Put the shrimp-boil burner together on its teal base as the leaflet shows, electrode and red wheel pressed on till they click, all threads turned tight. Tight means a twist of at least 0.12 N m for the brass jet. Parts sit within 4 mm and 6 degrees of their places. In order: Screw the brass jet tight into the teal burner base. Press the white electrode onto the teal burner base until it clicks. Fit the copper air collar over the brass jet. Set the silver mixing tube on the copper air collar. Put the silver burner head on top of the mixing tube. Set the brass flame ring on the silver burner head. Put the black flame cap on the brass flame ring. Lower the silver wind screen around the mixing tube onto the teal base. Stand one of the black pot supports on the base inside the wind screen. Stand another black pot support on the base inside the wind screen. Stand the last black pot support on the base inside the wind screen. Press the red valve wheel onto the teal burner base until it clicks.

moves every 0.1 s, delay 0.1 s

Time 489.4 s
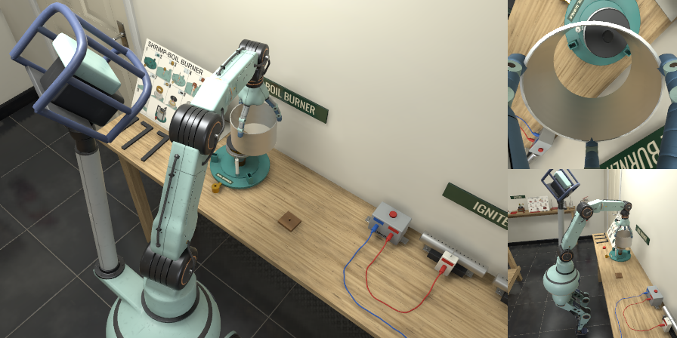C550 R499760527501600501550499587142t500417645i572541645m429540646e467693445

R477509515
R489511507
R497510502501500500500
R500506500
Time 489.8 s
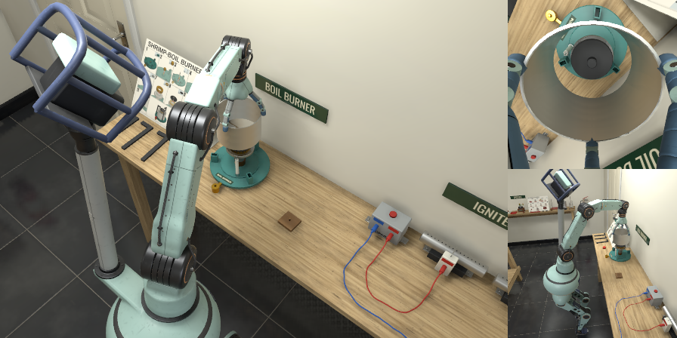C550 R490764532500600500549499587142t500417645i572541645m429540646e466694448

hold
hold
R500506499
R500514499499500501500
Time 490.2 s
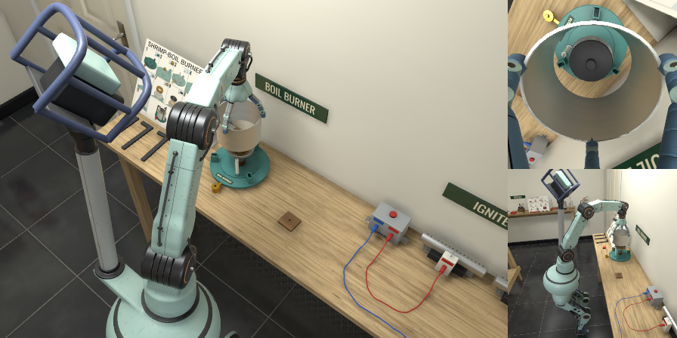C550 R490766532501600501549499587142t500417645i572541645m429540646e466694448

R500523500498500501500
R500529501
R500533500
R500533499
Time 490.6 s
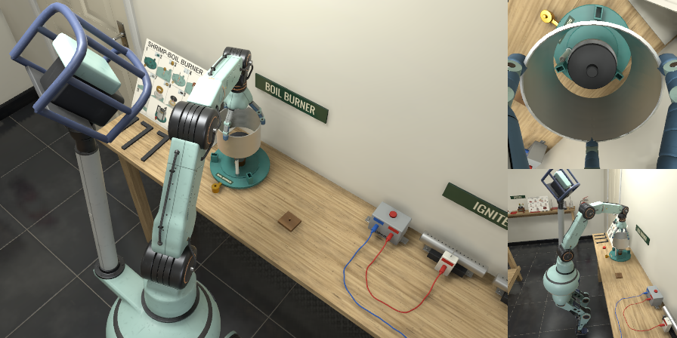C550 R490777532500600499549501587142t500417645i572541645m429540646e467696451

R500533500
R500532500
R500530500i457473506m543479505
R500526500
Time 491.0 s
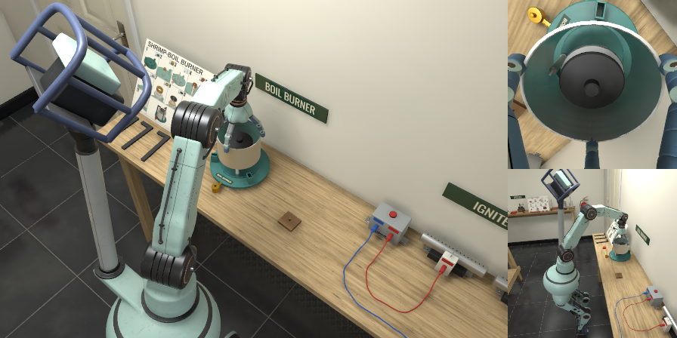C550 R490792532500600499549501587142t500417645i572541645m429540646e468699454

R500519500
R500511500
hold
R500500499
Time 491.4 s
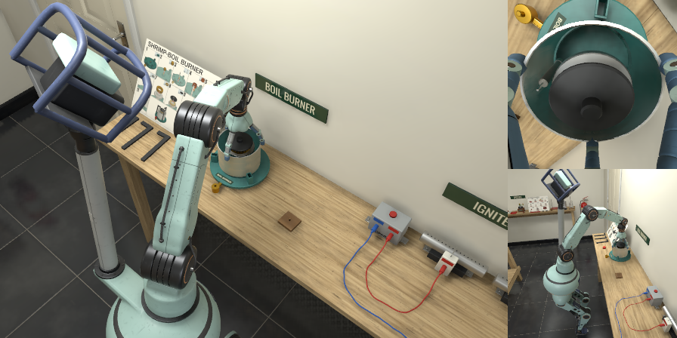C550 R490800532500600499549501587142t500417645i572541645m430541646e469701456

hold
hold
hold
R500501500
R500503500500500499500
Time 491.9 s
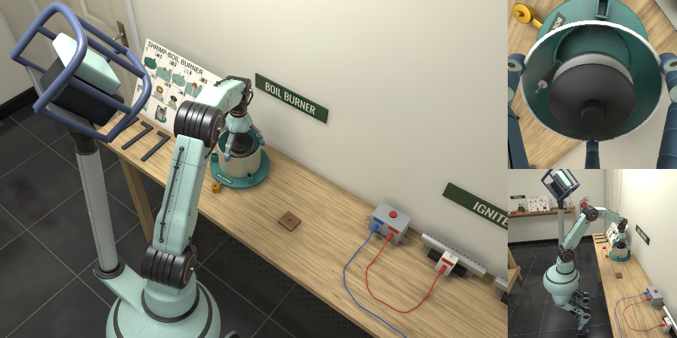C550 R490800532500600500549501587142t500417645i572541645m430541646e469701456

R500503500
R500503500
R500503500
R500502500
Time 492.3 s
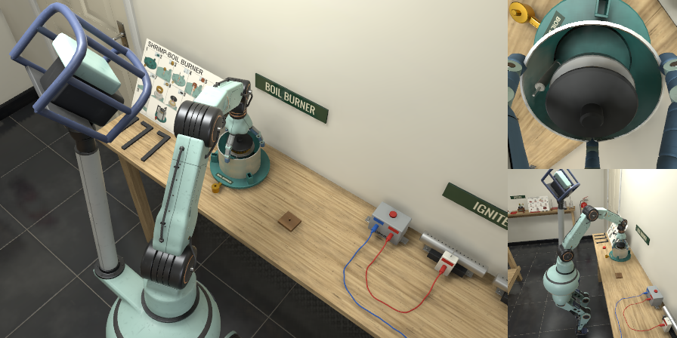C550 R490802532501600499549500587142t500417645i572541645m430541646e469701457

hold
R500500500
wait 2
R500501499t500522505i467480507m531483506
Rt500507503i489493505m510494504
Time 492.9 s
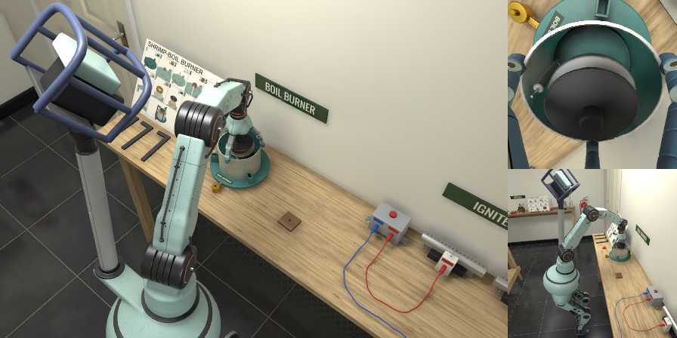C550 R490802532500600499549501587142t500417645i572541645m430541646e469701457

Rt500499500i501501500m499501500
Rt500497500i502501499m498502499
Rt500496498i503502498m497503498
Rt500493496i506504496m493504496
Rt500496497i505504496
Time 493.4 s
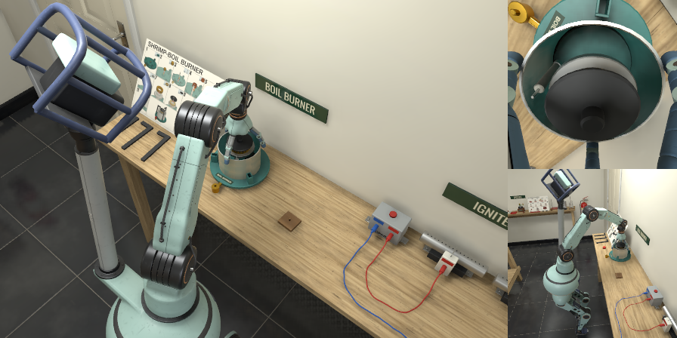C550 R490803532500600499549500587142t500411643i577544643m425544644e469701457

Rt500499499i501502499m497501498
hold
Ri498499501
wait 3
R500495500
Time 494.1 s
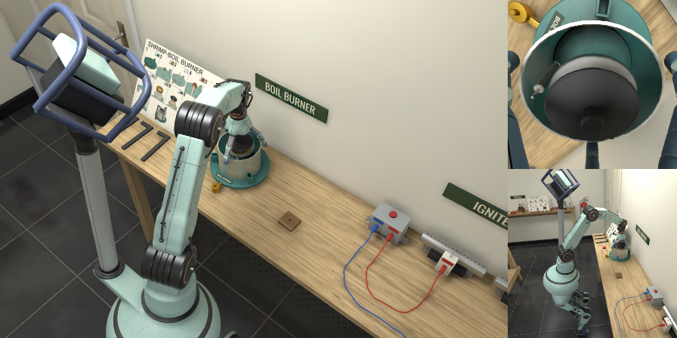C550 R490802532501600499549500587142t500410642i578545642m422545642e469701457

R500490500
R500484500
R500480500
R500481500
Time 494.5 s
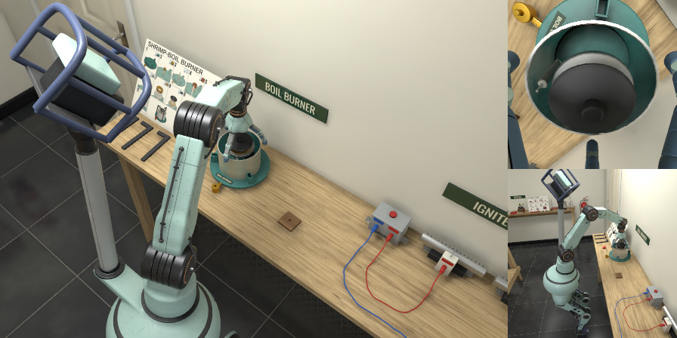C550 R490797532501600499549500587142t500410642i578545642m422545642e468699455

R500485500
R500491500
hold
hold
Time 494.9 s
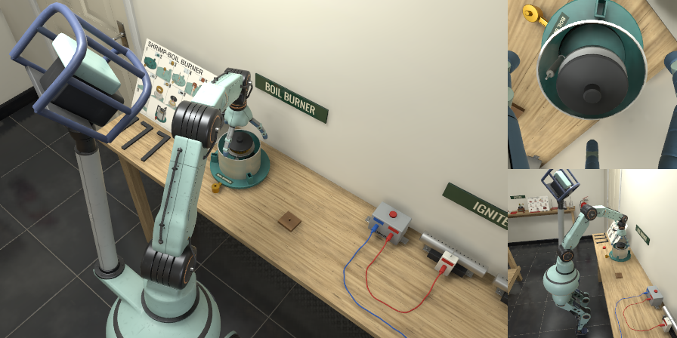C550 R490792532501600499549500587142t500410642i578545642m422545642e468698454

hold
Rt500501500m501500500
Rt500503502i498499502m502499502
Rt500505503i496497503m504498503
Rt500507504i494496504m506497504
Rm505497503
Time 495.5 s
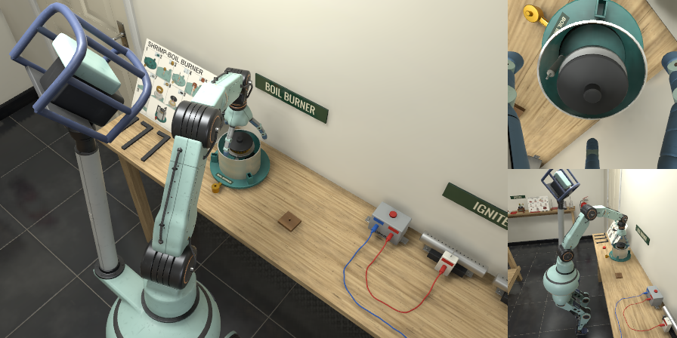C550 R490792532501600499549500587142t500415645i574543644m426543644e468699454

Rt500503502
hold
hold
hold
R494494502503502499500t500512500i488494500m511493500
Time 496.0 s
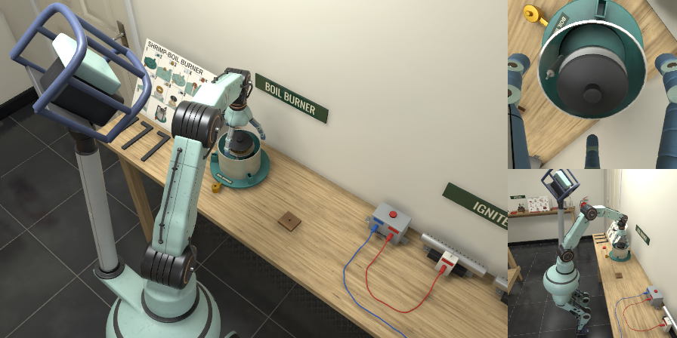C550 R490792532501600499549500587142t500417647i572541646m428541646e468699454

R487488504508505499500
R478481506515509499500t500510500i490494500m510494500
R472477508520512499500t500507500i490494500m510494500
R470476509522513501500t500506500i489494500m511494500
